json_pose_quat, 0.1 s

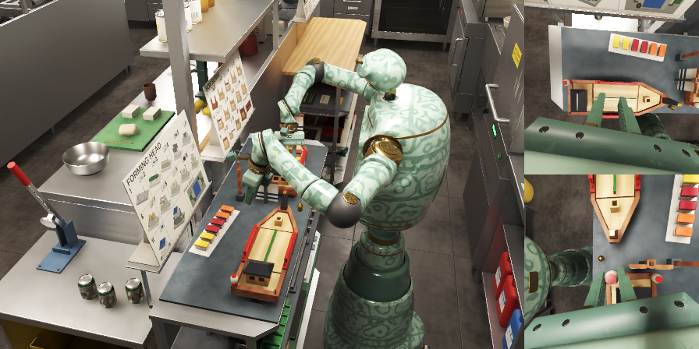R 381 34 1077, -9 35 -93, 97 23 -1, 22. L 424 396 1178, 25 -5 -97, -18 -98 0, 24. Base. Camera 67 1532 2081, 22 -79 -57, -97 -26 -2
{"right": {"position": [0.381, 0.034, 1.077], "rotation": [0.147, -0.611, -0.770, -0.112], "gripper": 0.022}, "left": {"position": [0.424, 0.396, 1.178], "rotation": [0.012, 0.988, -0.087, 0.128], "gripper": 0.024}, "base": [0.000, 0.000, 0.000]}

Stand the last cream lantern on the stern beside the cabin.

{"right": {"position": [0.381, 0.037, 1.077], "rotation": [0.146, -0.611, -0.770, -0.111], "gripper": 0.000}, "left": {"position": [0.424, 0.398, 1.177], "rotation": [0.013, 0.988, -0.087, 0.128]}, "base": [0.000, 0.019, 0.000]}
